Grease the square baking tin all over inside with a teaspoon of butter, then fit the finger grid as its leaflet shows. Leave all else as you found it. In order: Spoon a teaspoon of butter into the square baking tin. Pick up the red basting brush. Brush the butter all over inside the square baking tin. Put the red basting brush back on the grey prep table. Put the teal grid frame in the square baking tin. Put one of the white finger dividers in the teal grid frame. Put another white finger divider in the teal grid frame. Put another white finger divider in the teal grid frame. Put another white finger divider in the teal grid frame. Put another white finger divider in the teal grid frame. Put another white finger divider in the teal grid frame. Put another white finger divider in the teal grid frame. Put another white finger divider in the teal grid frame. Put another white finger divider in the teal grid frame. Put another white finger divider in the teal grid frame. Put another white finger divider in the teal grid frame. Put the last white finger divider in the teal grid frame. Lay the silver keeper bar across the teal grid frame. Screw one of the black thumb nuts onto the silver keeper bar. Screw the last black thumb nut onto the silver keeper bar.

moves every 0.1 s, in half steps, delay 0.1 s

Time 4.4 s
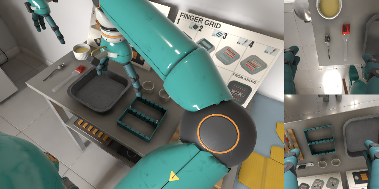C551 R485589335500600500422500562126t500425646i512574647m488574647e524548274 L408597407500600500579500439126t500575645i512426647m488426647e345564374

hold
B500500505
B501499518
B502498534
B504497549
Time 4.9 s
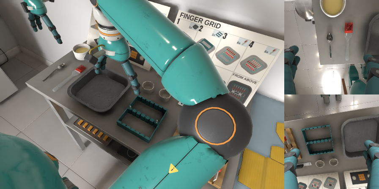C551 R483589338500600500419500559126t500425646i512574647m488574647e524548277 L402597407500600500581500442126t500575645i512426647m488426647e342564373

B505497559
B505497565
B504497566
B504497562
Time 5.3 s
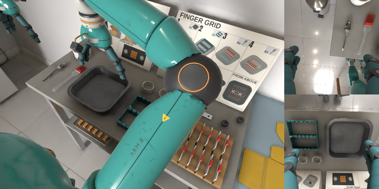C551 R468589351500600500410500544126t500425646i512574647m488574647e520548297 L377597404500600500591500458126t500575645i512426647m488426647e325564360

B503498553
B503498539
B502499523
hold
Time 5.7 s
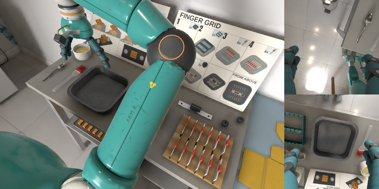C551 R455589358500600500405501530126t500425646i512574647m488574647e514548315 L357597398501600501596500471126t500575645i512426647m488426647e311564345

hold
hold
hold
hold
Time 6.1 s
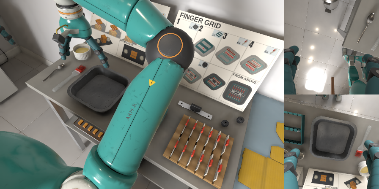C551 R455589359500600500405500530126t500425646i512574647m488574647e513548316 L356597398500600501596500472126t500575645i512426647m488426647e310564344

R511506494500492500500t500506500i500494500m500494500 L503502500500492500500t500493500i500507500m500507500
R528514486500482500500t500512500i500488500m500488500 L508506500500482500500t500488500i500512500m500512500
R551522477500470500500 L516512499500472500500t500488500i500512500m500512500
R568530469500460500500t500510499i500490499m500490499 L521516499500462500500t500490500i500511500m500511500
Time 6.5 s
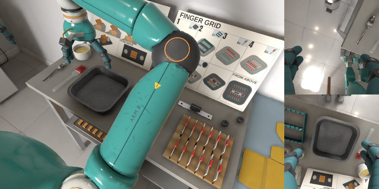C551 R459591357500600500402500520115t500433646i512565647m488565647e516550315 L358598398500600501598500481115t500567646i512435647m488435647e310564344

R581538462500452500500t500507500i500489500m500489500e575534456 L524516499500454500500t500493500i500511500m500511500
R588542460500446500500t500506500i500489500m500489500e578536445 L525516497500452500500t500495500i500511500m500511500
R591542458500444500500t500505500i500488500m500488500e575540439 L525518497500450500500t500495500i500511500m500511500
R591542458499444499500t500506500i500489500m500489500e569542434 L524518499500450500500t500494500i500511500m500511500
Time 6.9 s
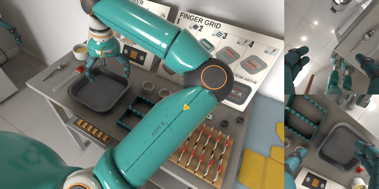C551 R477600348500600500401500483093t500442646i512553647m488553647e532557306 L363602397500600500599500515093t500558646i512448647m488448647e311563346

R591542458499444499500t500507500i500488500m500488500e562540426 L524518499500452500500t500493500i500511500m500511500
R591542458500444500500t500508500i500488500m500488500e557542421 L524518499500452500500t500492500i500511500m500511500
R591542458500442500500t500509500i500488500m500488500e550538414 L524518499500452500500t500491500i500512500m500512500
R589544459500444497500t500509500i500488500m500488500e540530410 L524518499500452500500t500491500i500512500m500512500
